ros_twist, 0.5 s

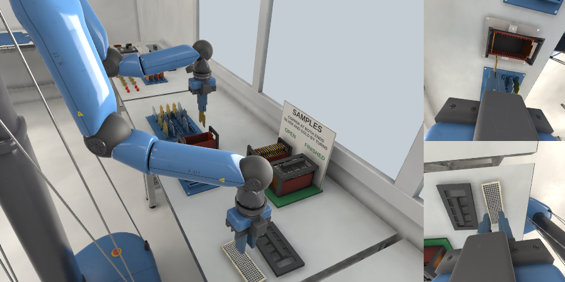R 396 -447 881, 0 0 -100, -99 -12 0, 20. L 518 119 972, 0 1 -100, -100 -1 0, 2. Base. Camera 122 -825 1478, 36 76 -54, 91 -41 2

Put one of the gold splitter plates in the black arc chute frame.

right_twist: {linear: {x: 0.000, y: 0.000, z: 0.000}, angular: {x: 0.00, y: 0.00, z: 0.00}}
right_gripper: {position: 0.020}
left_twist: {linear: {x: -0.001, y: -0.101, z: -0.041}, angular: {x: 0.00, y: 0.00, z: 0.00}}
left_gripper: {position: 0.000}
cmd_vel: {linear: {x: 0.000, y: 0.000}, angular: {z: 0.000}}
